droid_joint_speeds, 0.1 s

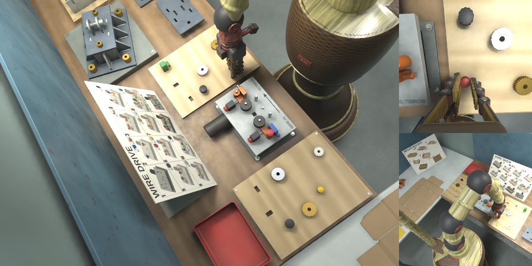R joints 20 9 39 112 0 20 -11, 419 -139 24, 0 0 -100, -17 -99 0, 20. Torso joints 268. Camera 776 287 1007, -11 -33 -94, -72 68 -15

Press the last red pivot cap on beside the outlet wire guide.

[0.00, 0.00, 0.00, 0.00, 0.00, 0.00, 0.00, 0.91, 0.000]
